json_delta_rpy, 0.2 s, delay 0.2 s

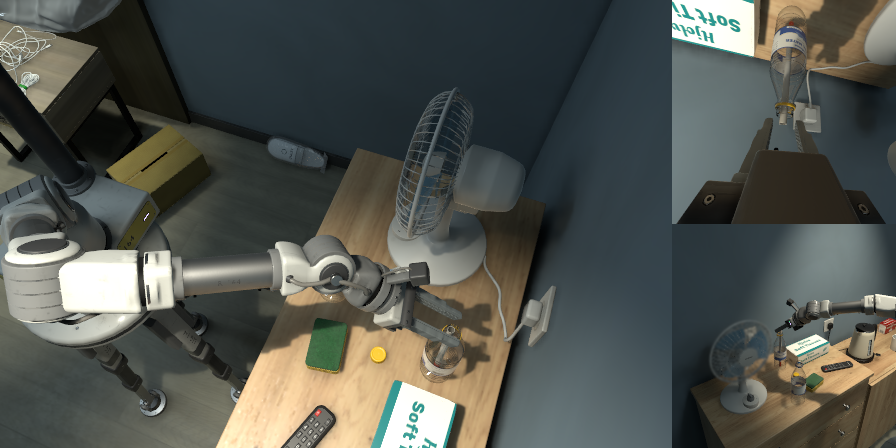R 757 61 232, 75 14 -64, -18 98 0, 32. Camera 721 -240 1032, -22 44 -87, 93 37 -4

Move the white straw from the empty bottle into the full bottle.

{"arm": {"position": {"x": -13.7, "y": -1.7, "z": 19.0}}}
